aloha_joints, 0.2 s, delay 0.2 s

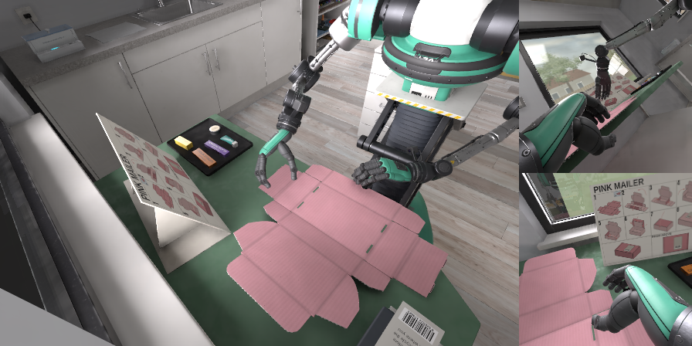R joints 25 37 -26 114 21 -64 89, 569 -150 102, 32 59 -74, 83 -56 -9, 60, tips 15 10 125, 21 84 125, 4 84 125, -12 85 122, -28 87 109. L joints -26 12 -19 114 -63 26 59, 343 -16 3, 57 -57 -59, -42 42 -81, 30, tips 15 -25 124, 21 -69 125, 4 -69 125, -12 -70 122, -28 -72 110. Torso joints 229. Base. Camera 940 192 643, -46 -53 -71, -69 72 -9
[-0.461, 0.207, -0.333, 1.991, -1.106, 0.454, 1.038, 0.31, 0.015, -0.025, 0.124, 0.021, -0.069, 0.125, 0.004, -0.069, 0.125, -0.012, -0.070, 0.122, -0.028, -0.072, 0.110, 0.439, 0.652, -0.455, 1.988, 0.369, -1.113, 1.545, 0.62, 0.015, 0.010, 0.125, 0.021, 0.084, 0.125, 0.004, 0.084, 0.125, -0.012, 0.085, 0.122, -0.028, 0.087, 0.109, 0.229, 0.000, 0.000, 0.000]

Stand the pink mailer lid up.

[-0.458, 0.214, -0.336, 1.992, -1.105, 0.448, 1.042, 0.31, 0.015, -0.024, 0.124, 0.021, -0.069, 0.126, 0.004, -0.069, 0.125, -0.012, -0.071, 0.122, -0.027, -0.072, 0.110, 0.605, 0.503, -0.415, 1.668, 0.539, -1.147, 1.562, 0.62, 0.015, 0.010, 0.125, 0.021, 0.084, 0.125, 0.004, 0.085, 0.125, -0.012, 0.085, 0.122, -0.028, 0.087, 0.109, 0.229, 0.000, 0.000, 0.000]
